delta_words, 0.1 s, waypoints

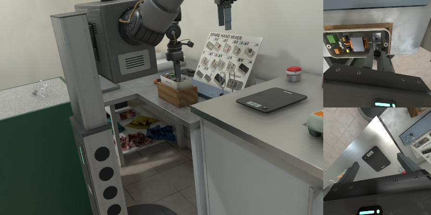R 210 169 1192, 0 100 0, -2 0 100, 110. L 28 420 1487, 0 100 0, 22 0 -97, 19. Base. Camera 568, -4 36 93, 99 12 0

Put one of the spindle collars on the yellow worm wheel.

R right 0 L down 9 tipaway 0 close 19
